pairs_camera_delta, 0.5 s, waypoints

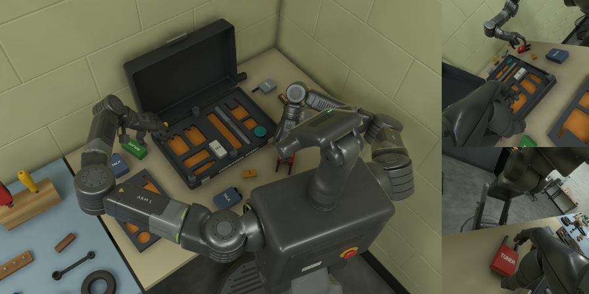R 240 12 1469, -1 57 82, -28 79 -55, 82, tips 15 -2 124, 24 95 125, 6 95 125, -10 40 66, -22 39 59. L -227 -18 1369, 0 57 82, -94 29 -20, 44, tips 15 -17 125, 24 -76 125, 6 -76 125, -10 -40 66, -22 -40 59. Base. Camera 1268, 0 -57 -82

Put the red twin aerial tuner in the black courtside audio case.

R: position x=+3 y=+7 z=+10 rotation rx=+0.0 ry=-0.1 rz=-1.3 grip=-7 thumb thumb_x=+0 thumb_y=+5 thumb_z=+0 index index_x=+0 index_y=-6 index_z=+0 middle middle_x=+0 middle_y=-5 middle_z=+0 ring ring_x=+0 ring_y=+0 ring_z=-1 little little_x=+0 little_y=+0 little_z=+0 | L: position x=-1 y=+0 z=+0 grip=-1 thumb thumb_x=+0 thumb_y=+0 thumb_z=+0 ring ring_x=+0 ring_y=+0 ring_z=+0 little little_x=+0 little_y=+0 little_z=-1 | base forward=+0 left=+0 turn_left=+0.0
